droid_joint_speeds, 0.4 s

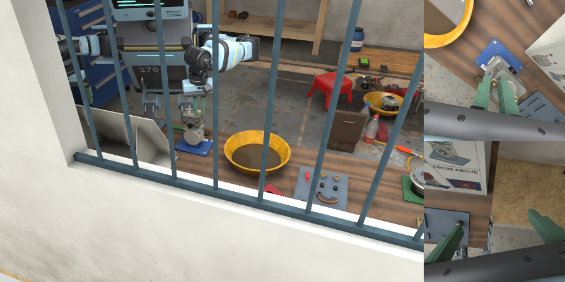R joints 140 54 -88 104 -76 103 -127, 495 -284 167, -1 -1 -100, 0 -100 1, 110. L joints 140 33 -91 77 102 -101 -126, 599 215 178, 0 0 -100, 16 -99 0, 15. Torso joints 305. Base. Camera 1686 265 846, -80 0 -60, 0 100 -1

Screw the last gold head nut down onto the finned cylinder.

[-0.01, 0.00, 0.00, 0.00, 0.00, -0.01, 0.00, 0.00, 0.05, 0.03, -0.09, 0.05, 0.04, 0.05, 1.90, 0.86, 0.003, 0.000, 0.000, 0.000]
